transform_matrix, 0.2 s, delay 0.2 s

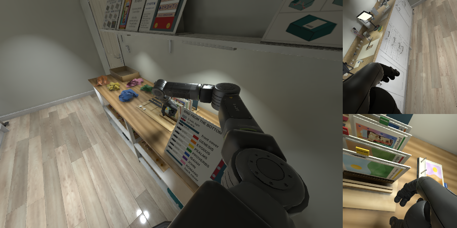R 504 -442 145, 20 22 -95, -31 -91 -27, 28, tips 15 26 124, 23 68 126, 7 69 125, -10 41 66, -21 39 59. L 277 381 343, 0 0 -100, -87 -50 0, 96, tips 15 12 123, 21 -106 124, 4 -106 125, -13 -107 122, -28 -104 102. Base. Head -43 39. Camera 54 -59 619, 57 -53 -62, -68 -73 0
right matrix: 0.931 -0.305 0.201 0.504 -0.347 -0.912 0.220 -0.442 0.116 -0.275 -0.954 0.145; gripper: 0.028; thumb: 0.015 0.026 0.124; index: 0.023 0.068 0.126; middle: 0.007 0.069 0.125; ring: -0.010 0.041 0.066; little: -0.021 0.039 0.059
left matrix: 0.501 -0.865 0.001 0.277 -0.865 -0.501 0.002 0.381 -0.001 -0.002 -1.000 0.343; gripper: 0.096; thumb: 0.015 0.012 0.123; index: 0.021 -0.106 0.124; middle: 0.004 -0.106 0.125; ring: -0.013 -0.107 0.122; little: -0.028 -0.104 0.102
base: 0.000 0.000 0.000
head: -0.753 0.673

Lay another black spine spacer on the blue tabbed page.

right matrix: 0.991 -0.069 0.118 0.562 -0.088 -0.983 0.164 -0.357 0.105 -0.173 -0.979 0.117; middle: 0.006 0.069 0.125; ring: -0.010 0.040 0.066
left matrix: 0.501 -0.866 0.002 0.277 -0.866 -0.501 0.002 0.381 0.000 -0.003 -1.000 0.343
head: -0.751 0.672
